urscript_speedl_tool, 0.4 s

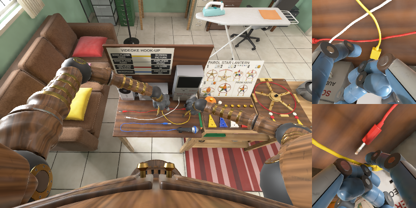R 280 975 530, 1 89 45, 8 -45 89, 0, tips 0 21 147, 12 4 181, 0 -24 106, -6 12 177. L 70 938 516, 27 94 20, -77 34 -54, 0, tips 0 -21 147, 20 0 179, 0 25 105, -19 0 179. Base. Head 0 60. Camera 1009, 0 87 49, 100 0 0

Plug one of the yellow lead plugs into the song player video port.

speedl(in_tool([0.000, 0.000, 0.000, 0.00, 0.00, 0.00]), a=5) # right
rq_move(255) # right
set_thumb([0.000, 0.000, 0.003]) # right
set_index([0.000, 0.000, 0.000]) # right
set_middle([0.000, 0.000, 0.000]) # right
set_ring([0.000, 0.000, 0.000]) # right
speedl(in_tool([0.000, 0.000, 0.000, 0.00, 0.00, 0.00]), a=5) # left
rq_move(255) # left
set_thumb([0.000, 0.001, -0.006]) # left
set_index([0.000, 0.000, 0.000]) # left
set_middle([0.000, 0.000, 0.000]) # left
set_ring([0.000, 0.000, 0.000]) # left
set_base([0.000, 0.000, 0.000])
set_head([0.00, 0.00])
